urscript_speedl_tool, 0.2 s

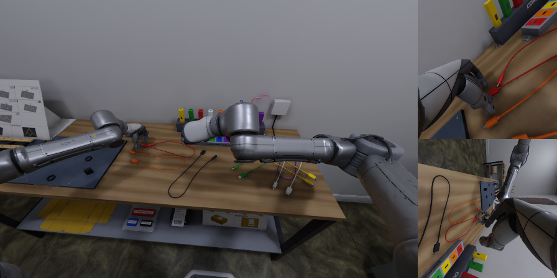R -58 371 417, -20 67 71, -96 0 -27, 15, tips 15 29 134, 17 72 135, 7 47 81, -11 43 72. L -336 540 555, 0 100 0, -29 0 -96, 13, tips 16 -30 122, 18 -72 124, 7 -47 80, -11 -43 72. Base. Head 4 42. Camera 557, 0 68 74, 100 0 0

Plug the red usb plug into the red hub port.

speedl(in_tool([0.000, 0.000, 0.000, 0.00, 0.00, 0.00]), a=5) # right
rq_move(217) # right
set_thumb([0.000, 0.000, 0.000]) # right
set_index([0.000, 0.000, 0.000]) # right
set_middle([0.000, 0.000, 0.000]) # right
set_ring([0.000, 0.000, 0.000]) # right
speedl(in_tool([0.000, -0.001, 0.042, 0.00, 0.00, 0.00]), a=5) # left
rq_move(224) # left
set_thumb([0.000, 0.000, 0.000]) # left
set_index([0.000, 0.000, 0.000]) # left
set_middle([0.000, 0.000, 0.000]) # left
set_ring([0.000, 0.000, 0.000]) # left
set_base([0.000, 0.000, 0.00])
set_head([0.00, 0.00])
